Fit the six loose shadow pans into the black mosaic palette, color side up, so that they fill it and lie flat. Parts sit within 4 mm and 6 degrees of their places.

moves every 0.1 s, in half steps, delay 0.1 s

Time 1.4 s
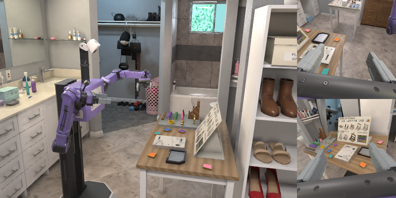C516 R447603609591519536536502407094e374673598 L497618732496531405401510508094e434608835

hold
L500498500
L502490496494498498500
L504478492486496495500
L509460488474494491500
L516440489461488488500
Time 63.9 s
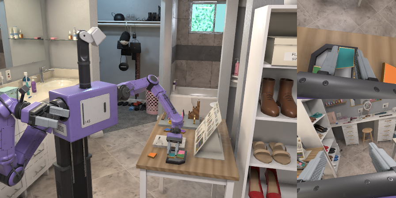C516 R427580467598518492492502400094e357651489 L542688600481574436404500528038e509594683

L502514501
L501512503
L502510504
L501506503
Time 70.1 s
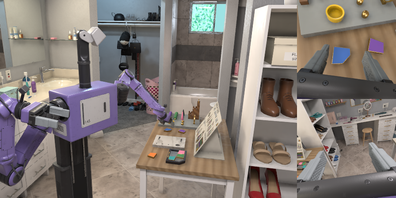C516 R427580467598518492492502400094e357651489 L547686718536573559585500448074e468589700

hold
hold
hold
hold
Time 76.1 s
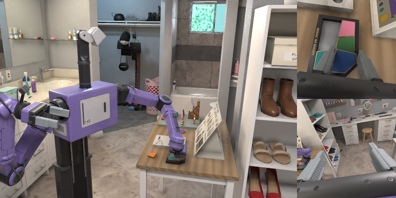C516 R427580467598518492492502400094e357651489 L556691603521573565595500470049e529619644

L496506507
L497504505
L499506502
L499506497
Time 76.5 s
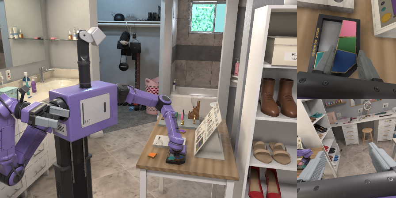C516 R427580467598518492492502400094e357651489 L555691604521573565595500469049e529620644

L499506497
hold
hold
L500502500500500500510
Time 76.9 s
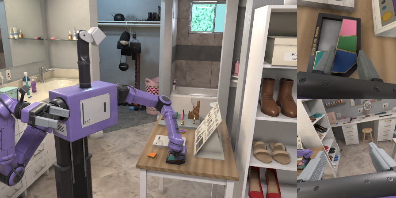C516 R427580467598518492492502400094e357650489 L555692604521573565595500469049e529620644

L500502500500500500508
hold
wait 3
L502488501
L499472502
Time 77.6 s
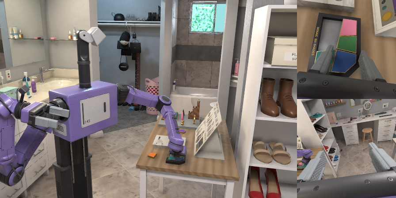C516 R427580467598518492492502400094e357651489 L555692604521573566595500469058e529620644

L494450503500502500500
L478434506497504501510
L450436515497506501500
L418450522497508501500
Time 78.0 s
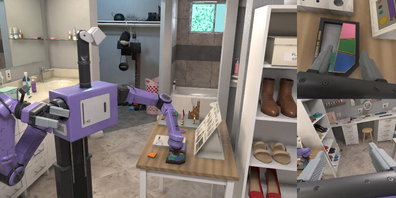C516 R427580467598519492492502400094e357651489 L553685604522573565595500468067e530615647

L395470530499508502500
L382486534499508502500
L376496535499508502500e492486530
L375502537499508502500e493488524
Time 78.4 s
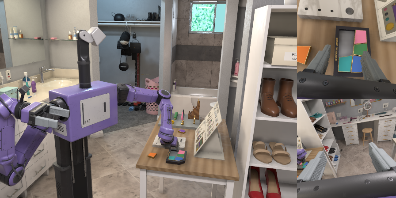C516 R427580467598518492492502400094e357651489 L538680608525574562593499463067e528612654

L379512535499508502500
L384524533499506502500
L402534527498506503500
L423538523498506503500
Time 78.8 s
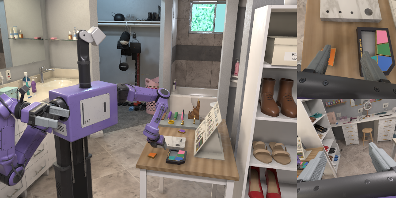C516 R427580467598518492492502400094e357650490 L520682614528575561591499459067e527612656

L453528514
L475516507499504502500
hold
L497502501
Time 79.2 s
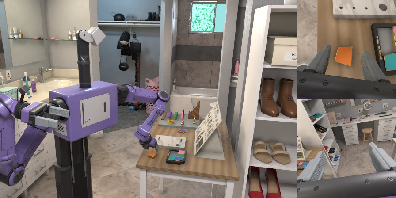C516 R427580467598518492492502400094e357650490 L512686616528575559590500457067e527615656

hold
hold
L506524510
L510546519
L511558520
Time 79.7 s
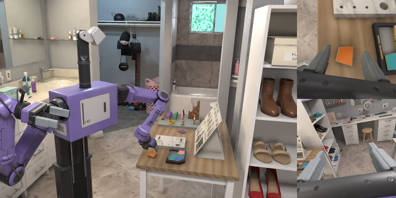C516 R427580467598518492492502400094e357650490 L512688616528575559590500457067e526616656

L509552517
L505536507
hold
hold
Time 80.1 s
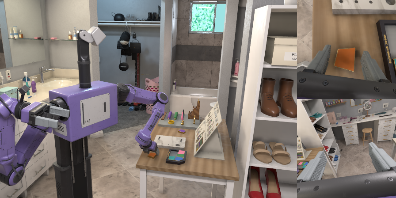C516 R427580467598519492492502400094e357650490 L513695619528575559590500457067e525619657

hold
hold
L500500500500500500471
hold
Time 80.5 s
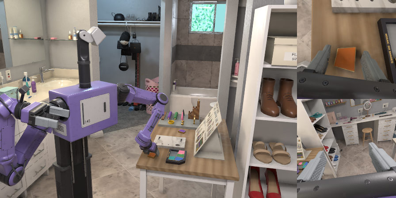C516 R427580467598518492492502400094e357650490 L513696619528575559590500456063e525619657

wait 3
L499500502500500500493
hold
hold
L500500500
L500498500
L500486500
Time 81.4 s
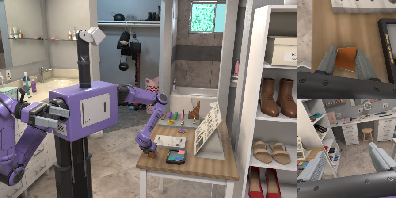C516 R427580467598518492492502400094e357650490 L513696619528575559590500457043e525619657

L501472498500502500500
L505462496500516500500
L508460491500530500500
L511458481500544500500
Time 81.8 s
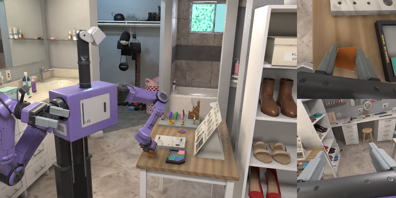C516 R427580467598518492492502400094e357650490 L514691618532576557587500451043e525616658

L515458469500550500500
L520462454500552500500
L523466444501552498500
L526472434501552498500
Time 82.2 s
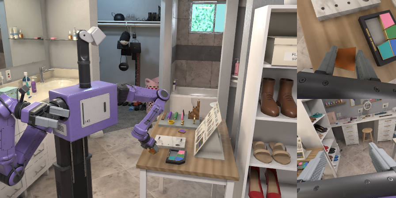C516 R427580467598518492492502400094e357651490 L517685612546576546571500429043e527612656

L528478431500552500500
L527484428500552500500
L527488428500554500500e506498481
L525490427500554500500
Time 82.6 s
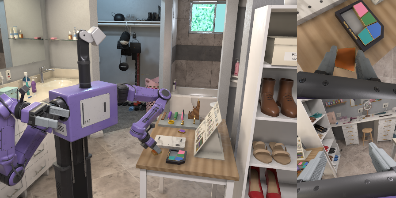C516 R427580467598518492492502400094e357650490 L521682602557576532548501413043e529610651

L526492425498554499500
L526494425498552499500
L525496424498552499500
L525498424500552500500
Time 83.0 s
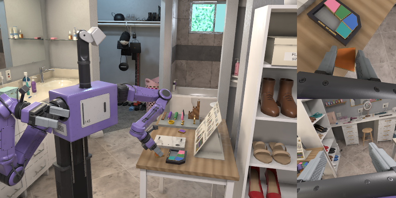C516 R427580467598518492492502400094e357650490 L525681590564575514522500402043e530610650

L524498426500554500500
L525500427500554500500
L527500428500554500500
L531500430500554500500
